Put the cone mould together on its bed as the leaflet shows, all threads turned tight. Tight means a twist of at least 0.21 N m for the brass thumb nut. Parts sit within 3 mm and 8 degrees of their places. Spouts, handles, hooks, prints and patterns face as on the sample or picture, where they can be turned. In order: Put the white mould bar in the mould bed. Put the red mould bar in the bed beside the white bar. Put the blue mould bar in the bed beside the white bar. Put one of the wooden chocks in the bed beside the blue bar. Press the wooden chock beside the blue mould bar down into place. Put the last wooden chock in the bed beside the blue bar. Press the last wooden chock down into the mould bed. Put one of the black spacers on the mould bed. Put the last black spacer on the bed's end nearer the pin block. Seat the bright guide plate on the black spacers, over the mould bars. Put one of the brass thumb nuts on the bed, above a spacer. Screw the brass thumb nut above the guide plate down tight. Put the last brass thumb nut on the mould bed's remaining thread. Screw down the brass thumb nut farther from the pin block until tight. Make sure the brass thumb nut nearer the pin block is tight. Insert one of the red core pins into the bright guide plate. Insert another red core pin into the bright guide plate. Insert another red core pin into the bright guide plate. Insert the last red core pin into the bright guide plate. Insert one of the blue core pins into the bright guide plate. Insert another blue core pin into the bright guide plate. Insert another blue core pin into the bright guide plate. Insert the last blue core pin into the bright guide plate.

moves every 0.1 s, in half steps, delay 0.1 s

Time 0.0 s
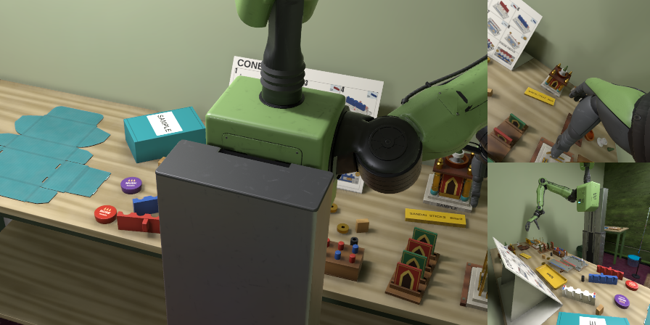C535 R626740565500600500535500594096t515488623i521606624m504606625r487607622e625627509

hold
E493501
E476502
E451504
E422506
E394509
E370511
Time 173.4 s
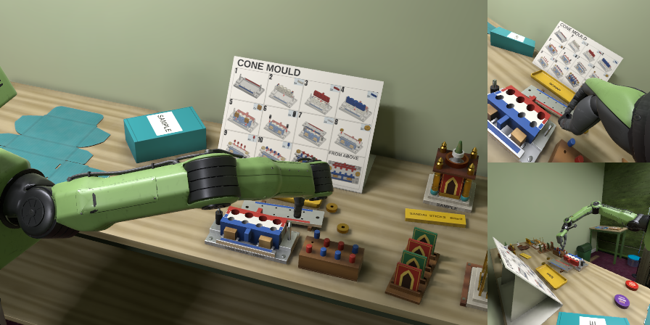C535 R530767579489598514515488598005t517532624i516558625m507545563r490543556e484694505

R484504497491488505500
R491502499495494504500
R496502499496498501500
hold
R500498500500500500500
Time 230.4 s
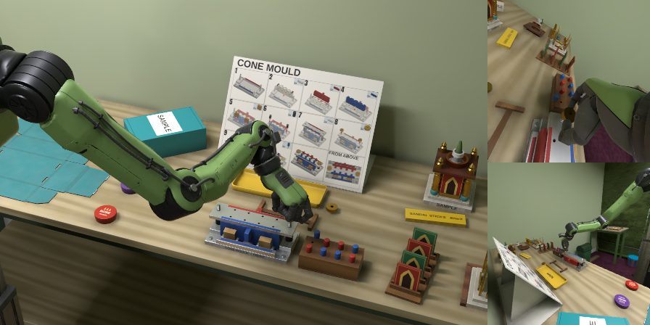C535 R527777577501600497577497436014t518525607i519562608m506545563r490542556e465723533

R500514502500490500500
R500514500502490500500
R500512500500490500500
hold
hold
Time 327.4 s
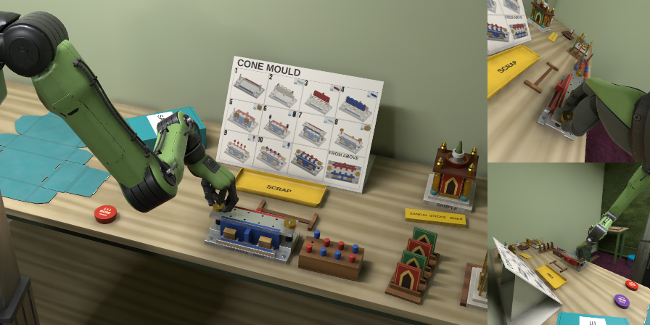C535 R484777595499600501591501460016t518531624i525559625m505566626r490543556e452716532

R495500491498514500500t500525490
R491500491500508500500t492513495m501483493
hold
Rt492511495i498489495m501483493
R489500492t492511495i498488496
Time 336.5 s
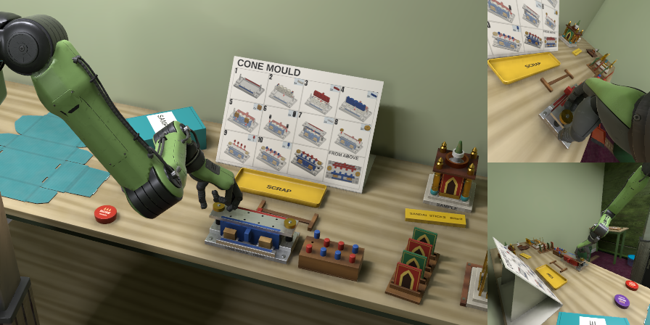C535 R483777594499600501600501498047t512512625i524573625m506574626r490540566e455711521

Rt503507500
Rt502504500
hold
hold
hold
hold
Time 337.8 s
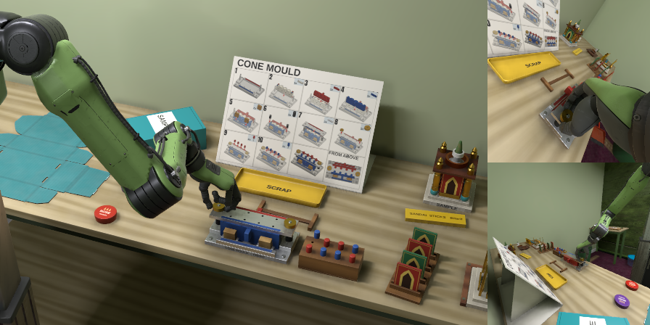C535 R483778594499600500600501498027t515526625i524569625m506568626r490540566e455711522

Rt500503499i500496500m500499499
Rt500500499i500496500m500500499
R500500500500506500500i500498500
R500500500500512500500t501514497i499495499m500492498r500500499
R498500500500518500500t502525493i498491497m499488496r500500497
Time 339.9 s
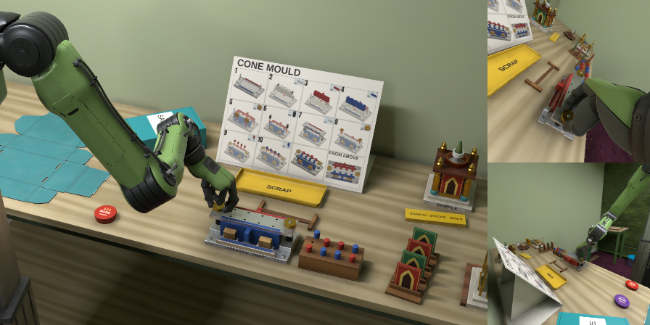C535 R483778594499600500592501462020t510530624i524563625m507566625r490542556e452715531

R499500496500516498500
R498500500500512500500t514533486i497484494
hold
hold
R500500500500506500500t515533485m498484493
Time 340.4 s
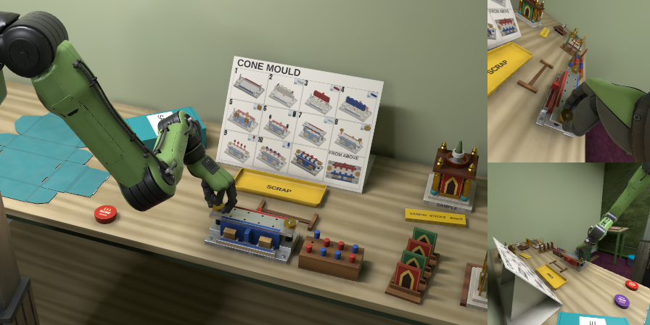C535 R483778594499600500588501453020t511530624i524564625m507565625r490543555e451716533

R500500500500512498500
R500500500500518498500
R500500502498522498500
R500500502498522498500
R500500502498518498500t517534485i497483494m500485494
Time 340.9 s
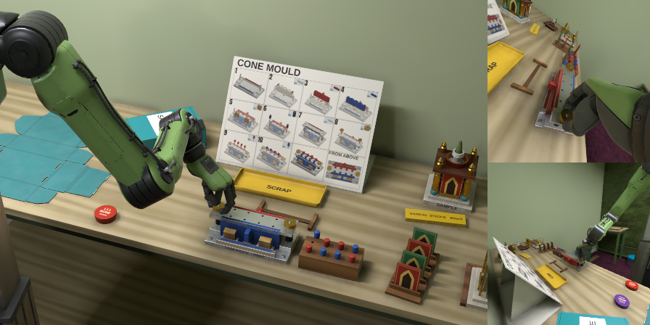C535 R483778594500600499581499442019t510530624i524564625m505564625r490543555e450717536

R500500502500514498500
R500500502500512498500
hold
Rt519534484i496482493
R501500504500504500500
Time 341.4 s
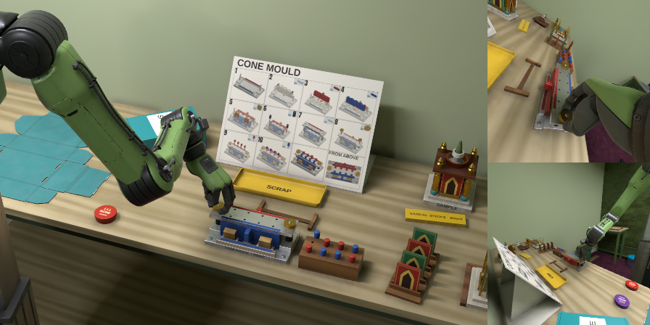C535 R483778593501600499576498435019t510531624i525564625m505564625r490543555e449718539

hold
Rt515526490i497486495m500490496
Rt505509498i498495499m500497499
Rt500499500i499500500m500501500
Rt500498500i500502500m500503500
Rt501497500i500503500m500503500
Rt502496500i500504500m500504500
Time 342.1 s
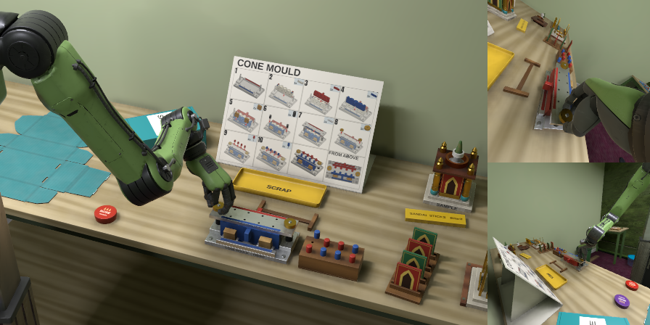C535 R483778593502600499575498434022t509529624i525566626m505565625r490543555e449718539

Rt504490500i499507500m501509500r500498504
Rt504492501i499505500m501509500r500497506
Rt503496501m501504500r500498508
Rt502500500
Rr500500504
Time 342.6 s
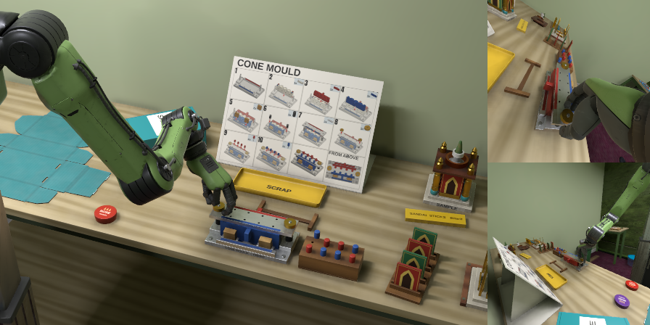C535 R483778594502600499575498434040t513519625i524573625m506575625r490541561e449718540

hold
Rt501500500r500500502
hold
hold
R500480500498498498500
R504462503499496496500
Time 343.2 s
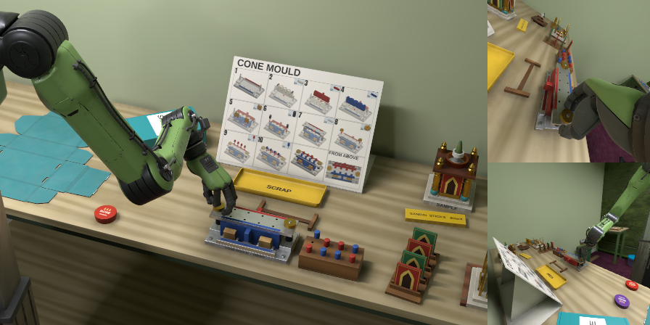C535 R483777594502600499575498434039t515520624i524573625m506574625r490541566e449718540

R521458523499490496500
R541464544500484500500
R555464558500482500500
R559464560500482500500
R559462558500482500500
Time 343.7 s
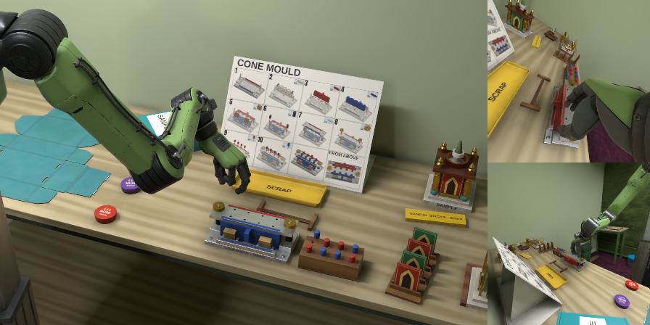C535 R493767604503600499582496443039t515520624i524573625m506574625r490541566e454714545

R555462556500482502500
R548464549500484502500
R539470539500488500500
R531478528502490500500
R522484519500492500500
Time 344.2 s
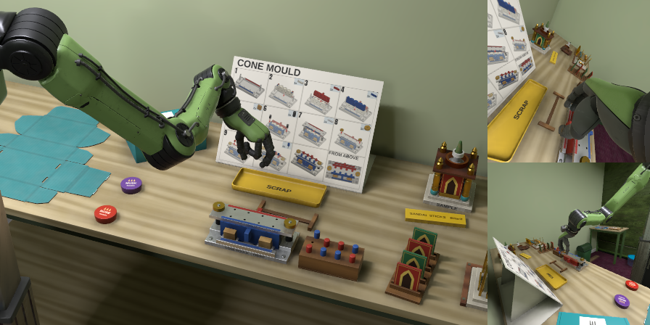C535 R506758617502600499590498456039t515520624i524573625m506574625r490541566e459709557

R511490510
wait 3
R500500500
B500500499
B500500490
B500500473
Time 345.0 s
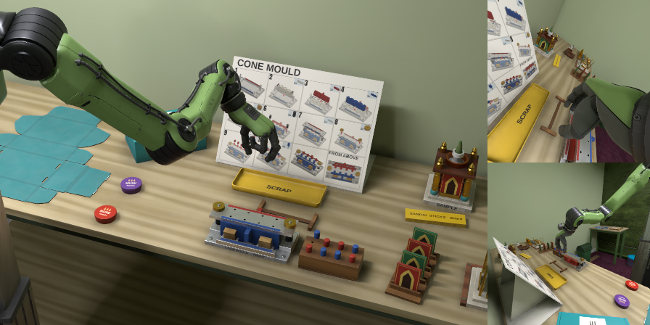C535 R508756619502600499591498458039t515520624i524573625m506574625r490541566e460707559

R500500498 B500500454
B500500442
R502500496 B500500439
B500500444
B500500456
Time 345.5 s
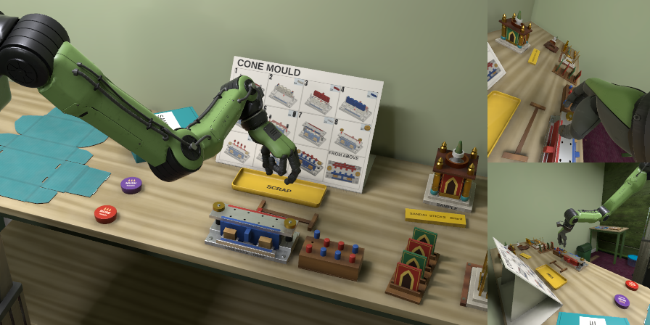C535 R521756592501600498582498443039t515520624i524573625m506574625r490541566e464707542

B500500473
R496500502
R497500504
hold
hold
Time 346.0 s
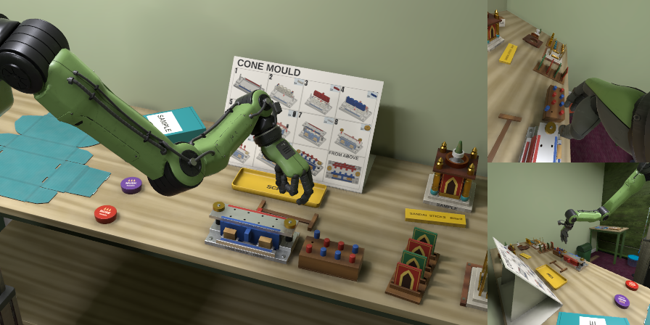C535 R526756578501600498577498436039t515520624i524573625m506574625r490541566e465707533

hold
hold
R500502500500500500500
R500514500e500514500
R498532502e500532500
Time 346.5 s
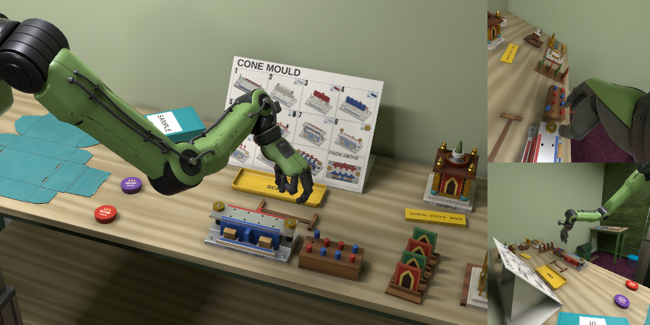C535 R526756578501600498577498436039t515520624i524573625m506574625r490541566e465707533

R498544502e500544500
R500548502e498546500
R500548500e500544500
R500540500e500542500
R500524500e502530500
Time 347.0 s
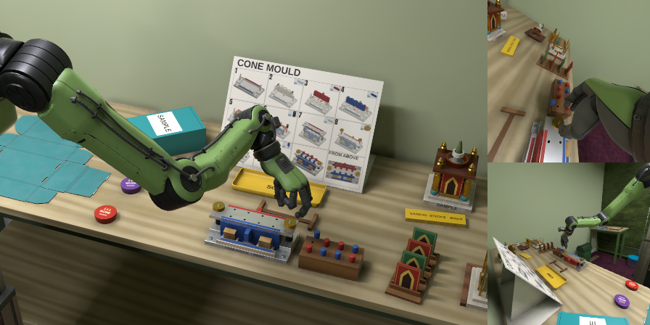C535 R526768579501600498577498436039t515520624i524573625m506574625r490541566e465718533

hold
R500498500
hold
hold
hold
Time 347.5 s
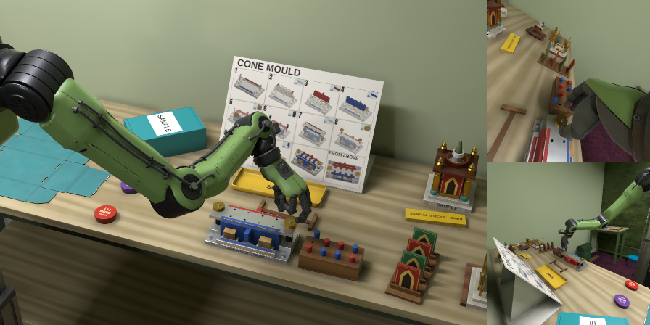C535 R526771579501600498577498436039t515520624i524573625m506574625r490541566e465722533

R500514500
R500526498502500502500
R498524500
R498518500
R500516500502498500500
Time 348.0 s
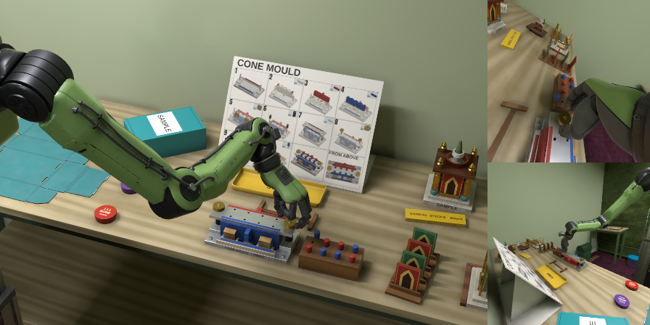C535 R526775578500600499577499436039t515520624i524573625m506574625r490541566e464722533

R500516500
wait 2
R500500500500500500500
hold
Rt500504500i500495500m500496500
Rm500495500
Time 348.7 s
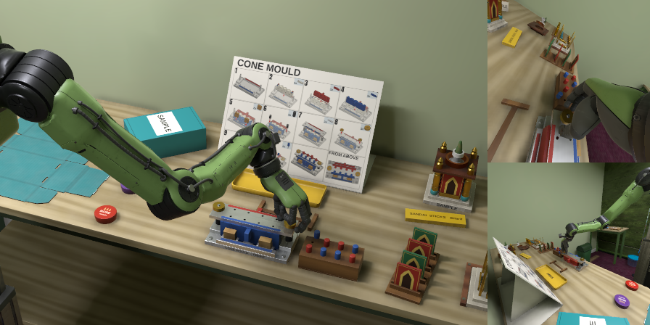C535 R526778578500600500578500437038t515520624i524573625m506574625r490541566e463723533

Rt500504500i500494500m500495500
Rt500504500i500494500m500495500
Ri500494500m500495500
Rt500504500i500494500m500495500
Rt500504500i499499500m501500500
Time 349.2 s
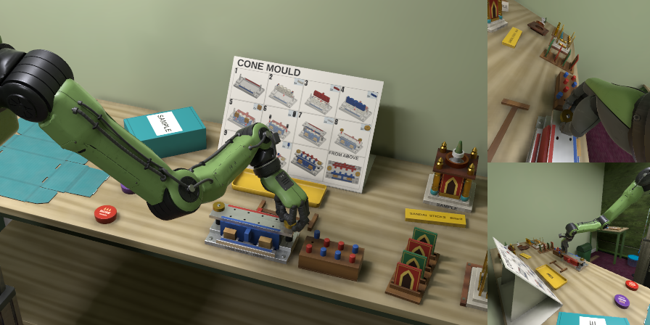C535 R526778578500600500578500437025t515526624i524564626m506566626r490541566e463723533

Rt500505499i499496499m500497499
Rt501517495i498490497m500491497r500500498
Rt503528489i498484494m499485493r500500497
Rt503531487i497482493m499484492
Rt503532487i497481493m499483492r500500497
Rr500500497
hold
Rm500484493r500500497
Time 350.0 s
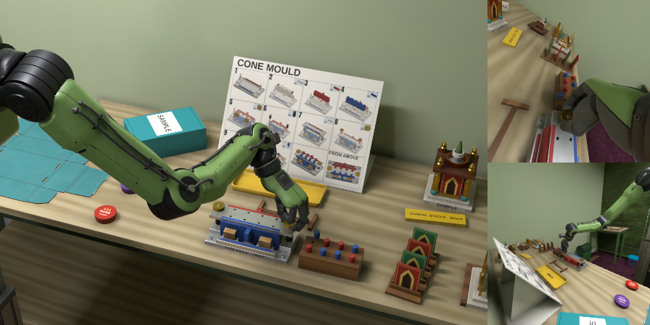C535 R526778578500600500578500437019t516529624i525562625m506564625r490541562e463723533

R498500500500502500500
R498498500500508500500
R498498500502514502500i496483493r500501498
R498500500502522502500
R498500500502530502500
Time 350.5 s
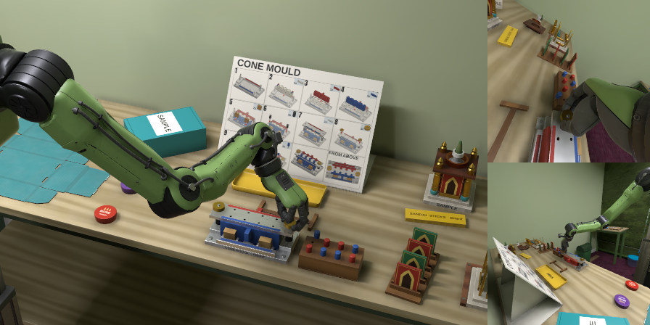C535 R526778578500600501574501433019t515529624i525562625m507565625r490541558e464723535

R496498499502534502500i497483494r500501498
R496498499500534502500
R496500499500532502500t508531487m498481492r500501499
R494500499500528502500
R494500499500522500500t512532487i497486494
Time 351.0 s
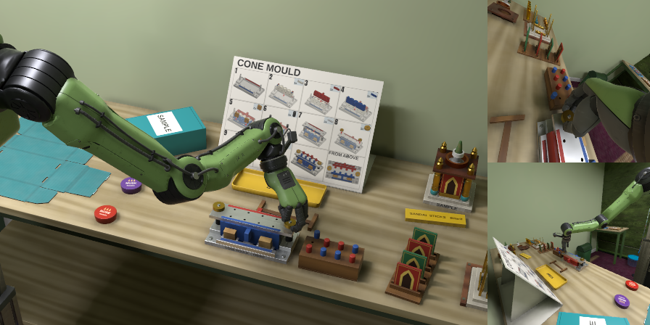C535 R527778579499600503552503415019t509529623i524560625m507566625r490543556e465720543

R492500499500516500500
hold
Rt514532486i496485494
hold
hold
R496498499500508502500t514531487
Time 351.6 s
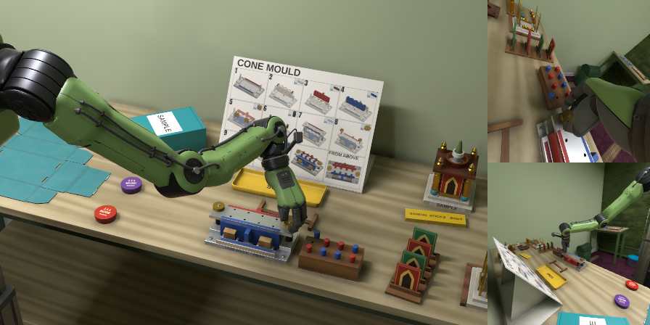C535 R526778578500600503543503410018t510530623i526560625m506566625r490543556e465719546

R496498499500516502500
R496500499500522502500t515531486i494484493
R496498499500524500500
R496498499500524500500
R494500499498522502500t516532486m500480491
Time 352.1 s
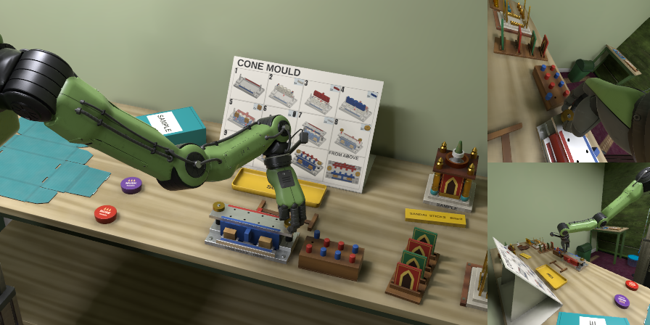C535 R527778579500600504531503405018t510530623i526560625m506566626r490543556e466717549

R494500499498518502500
R492498499498516500500t518532486
hold
hold
Rt495527488i496485494m498480492
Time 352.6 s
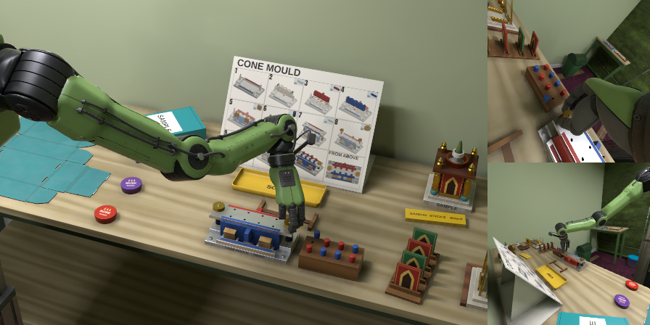C535 R527778578500600503519503402012t525535622i525558624m507566626r490543556e467715553

Rt490510496
Rt493508497
R490498513500500502500t492499501i499494498m500494497r500499502
R488498514t491482506i500507501m500506500r500498506
Rt489470508i501516501m500513501r500498506
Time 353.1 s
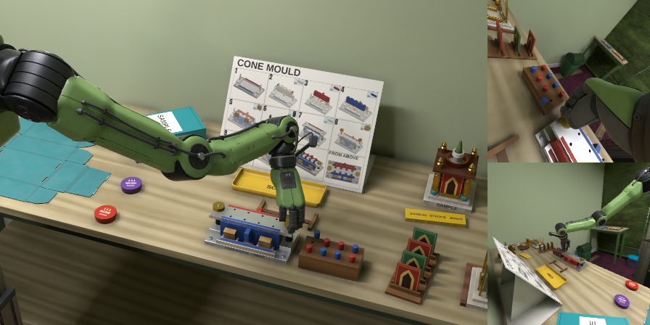C535 R527778577499600503517503402000t529552617i523556624m506559624r490543556e467714553

Rt485466508i501517501m500514501r500499506
Rt482460508i501511501r500499505
R487500512t480458506
R485502512t477455505m500500501r500500502
Rt484476500
